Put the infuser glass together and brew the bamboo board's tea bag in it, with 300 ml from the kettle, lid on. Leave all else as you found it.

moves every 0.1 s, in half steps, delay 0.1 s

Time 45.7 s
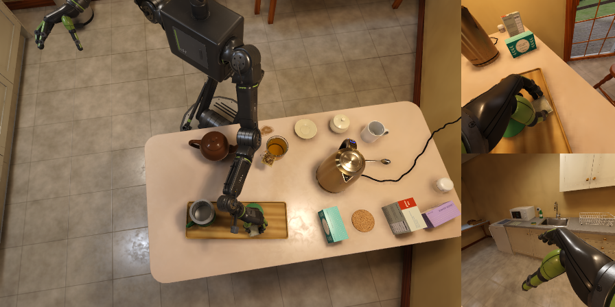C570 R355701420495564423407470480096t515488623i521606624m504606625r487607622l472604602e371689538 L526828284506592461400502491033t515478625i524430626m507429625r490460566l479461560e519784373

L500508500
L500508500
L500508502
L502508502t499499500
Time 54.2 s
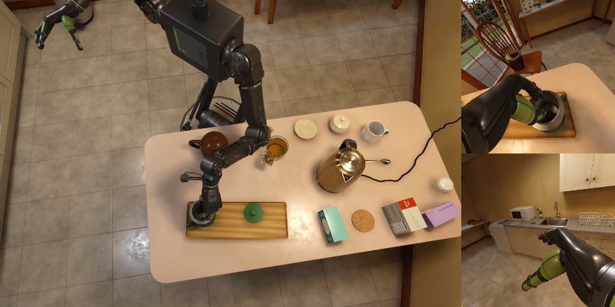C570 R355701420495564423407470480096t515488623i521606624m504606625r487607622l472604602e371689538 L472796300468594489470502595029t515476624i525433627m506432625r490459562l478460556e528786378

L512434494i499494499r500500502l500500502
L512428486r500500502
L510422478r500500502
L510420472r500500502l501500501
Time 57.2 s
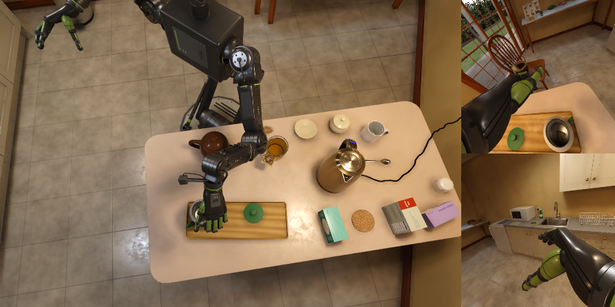C570 R355701420495564423407470480096t515488623i521606624m504606625r487607622l472604602e371689538 L476764289468594489470502595000t565404580i523419605m504415612r487421606l468431592e523768361

Lt512507498
Lt511507497
Lt511508497
Lt511508498
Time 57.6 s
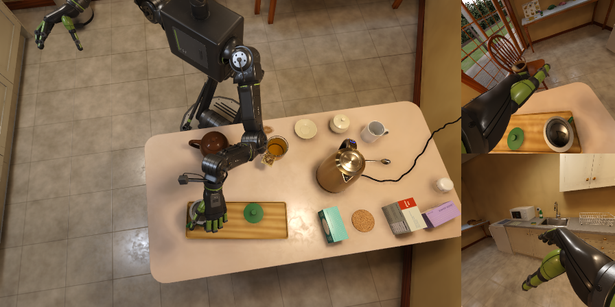C570 R355701420495564423407470480096t515488623i521606624m504606625r487607622l472604602e371689538 L476764289468594489470502595000t580414578i523419605m504415611r487422606l468431591e523768361

Lt510508498
Lt510509497
Lt510508495
Lt509508495
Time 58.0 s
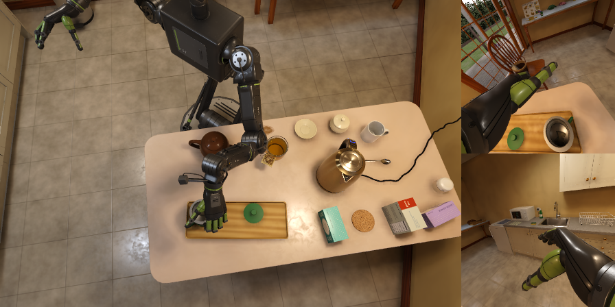C570 R355701420495564423407470480096t515488623i521606624m504606625r487607622l472604602e371689538 L476764289468594489470502595000t593424575i523419605m504415611r487422606l468431591e523768361

Lt508509496
Lt508508494
Lt508509493
Lt508510495 B500500503
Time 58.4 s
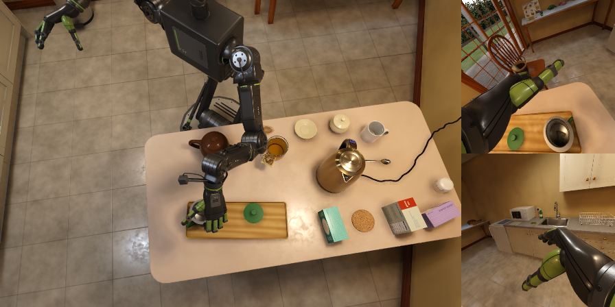C570 R355701420495564423407470480096t515488623i521606624m504606625r487607622l472604602e371689538 L476764289468594489470502595002t603434568i523419605m504415611r487422606l468431591e523768361

Lt507510495 B501502511
Lt506511495 B501504522
Lt506509492 B502506534
Lt506509492 B502508545
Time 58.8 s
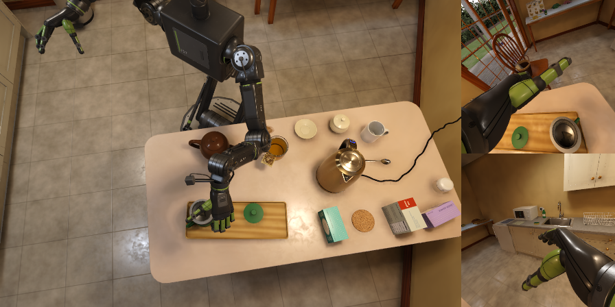C570 R358701414499564423408470476096t515488623i521606624m504606625r487607622l472604602e369689534 L485764288469594487466502594014t612446561i523419605m504415611r487422606l468431591e527768362

Lt505511495 B503510555
Lt505511494 B503512563
Lt504511494 B504513569
Lt504511493 B504513573
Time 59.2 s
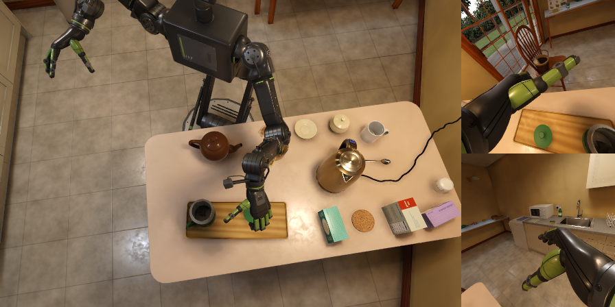C570 R372701391512564424413470461096t515488623i521606624m504606625r487607622l472604602e363689513 L519764289471594482450502587027t619459553i523419605m504415611r487422606l468431591e546768369

Lt503510494 B504513577
Lt502511494 B504514578
Lt502511495 B504514577
Lt501511495 B503514574
